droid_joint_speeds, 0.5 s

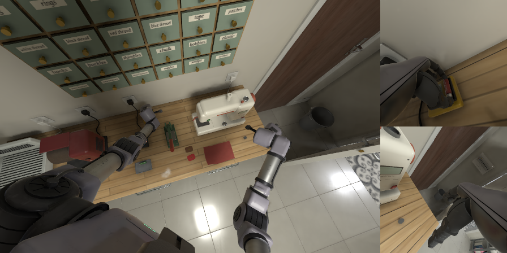R joints 22 -1 80 156 63 -158, 625 -218 244, 7 -18 -98, 93 -35 13, 96, tips 15 -12 123, 26 105 124, 5 106 125, -16 106 122, -40 102 103. L joints 19 15 29 -33 -30 80, 479 511 46, 1 1 -100, -56 -83 -1, 29, tips 15 -15 124, 23 -74 126, 5 -45 63, -12 -43 56, -28 -40 51. Torso joints 751. Base. Camera 209 27 988, 32 18 -93, 49 -87 0

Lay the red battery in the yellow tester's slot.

[0.00, 0.00, 0.00, 0.00, 0.00, 0.00, 0.00, 0.000, 0.000, 0.000, 0.000, 0.000, 0.000, 0.000, 0.000, 0.000, 0.000, 0.000, 0.000, 0.000, 0.000, 0.000, -0.01, 0.00, 0.02, 0.01, -0.01, -0.01, 0.68, -0.002, 0.020, 0.002, 0.002, -0.020, 0.003, 0.000, 0.000, 0.000, 0.000, 0.000, 0.000, 0.000, 0.000, 0.000, 0.000, 0.000, 0.000, 0.000]
